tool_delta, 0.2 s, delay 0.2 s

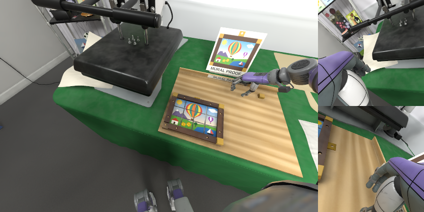R 422 455 391, -4 100 3, -65 -4 76, 40, tips 15 19 125, 24 74 126, 6 74 125, -10 40 66. L -303 112 120, 0 100 0, 28 0 -96, 96, tips 15 12 123, 21 -106 124, 4 -106 125, -13 -107 122. Base. Head -16 57. Camera 520, 0 84 55, 100 0 0

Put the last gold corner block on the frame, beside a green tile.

R405429498500495584501t500500500m500499500r500500500 L500499500 B500500500
